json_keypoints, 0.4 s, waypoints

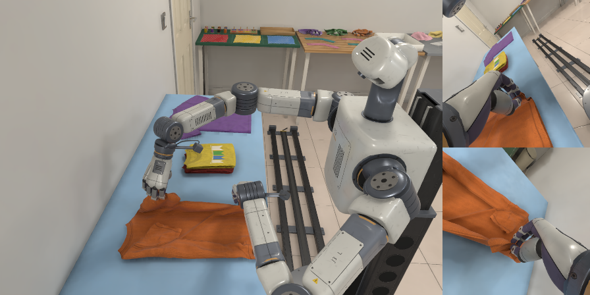R 667 14 114, 14 -28 -95, 16 95 -25, 0, tips 16 43 122, 21 57 125, 4 57 124, -13 53 122, -27 56 109. L 381 -7 55, 2 -18 -98, -8 98 -18, 0, tips 15 -43 121, 21 -58 124, 4 -58 124, -13 -55 122, -27 -57 109. Base. Camera 426 797 816, 5 -83 -55, -100 -6 1
{"right": {"points": [650.8, 47.4, 227.8, 665.8, 4.8, 116.1, 669.1, 23.9, 111.1], "thumb": [16.2, 42.7, 122.0], "index": [21.1, 57.2, 124.8], "middle": [4.0, 57.4, 124.4], "ring": [-12.5, 53.1, 121.6], "little": [-27.3, 55.5, 109.2]}, "left": {"points": [378.7, 14.6, 172.8, 379.9, 2.4, 53.0, 381.5, -17.2, 56.6], "thumb": [15.5, -43.3, 121.2], "index": [21.1, -57.9, 124.4], "middle": [4.3, -57.6, 123.8], "ring": [-12.5, -54.7, 122.0], "little": [-27.4, -56.9, 109.3]}, "base": [0.0, 0.0, 0.000]}

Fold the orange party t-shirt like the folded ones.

{"right": {"points": [633.6, 96.5, 207.9, 662.6, 43.9, 103.6, 664.2, 62.8, 96.4], "thumb": [16.1, 49.8, 119.1], "index": [20.4, 51.5, 122.5], "middle": [4.1, 55.9, 123.5], "ring": [-12.5, 53.4, 121.6], "little": [-27.3, 56.2, 109.2]}, "left": {"points": [377.1, 40.0, 167.3, 379.1, 18.4, 48.9, 380.6, -0.9, 54.1], "thumb": [15.9, -47.9, 119.4], "index": [20.8, -53.4, 123.0], "middle": [4.3, -56.5, 123.3], "ring": [-12.5, -54.6, 122.0], "little": [-27.3, -57.7, 109.3]}, "base": [0.0, 0.1, 0.000]}
